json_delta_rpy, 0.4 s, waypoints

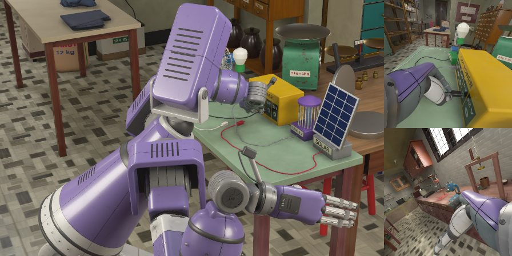R 423 -379 330, 64 60 -49, 73 -68 12, 96, tips 15 -12 123, 21 106 124, 4 106 125, -13 107 122. L 453 690 48, 49 39 -78, 62 -78 0, 0, tips 12 -40 123, 17 -55 125, 7 -44 65, -10 -42 58. Base. Camera 117 -1437 1030, 3 90 -44, 100 -5 -3

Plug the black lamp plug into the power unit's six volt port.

{"right": {"position": {"x": 0.9, "y": 0.3, "z": -0.2}}, "left": {"position": {"x": 14.2, "y": 0.7, "z": -1.4}, "rotation": {"roll": 0.2, "pitch": -0.4, "yaw": 9.5}, "thumb": {"thumb_x": 4.3, "thumb_y": -12.9, "thumb_z": -4.8}, "index": {"index_x": 2.3, "index_y": 17.7, "index_z": -7.4}, "middle": {"middle_x": 0.0, "middle_y": -0.4, "middle_z": -0.1}, "ring": {"ring_x": 0.0, "ring_y": -0.5, "ring_z": -0.5}}, "base": {"forward": 0.1, "left": 0.1, "turn_left": 0.0}}
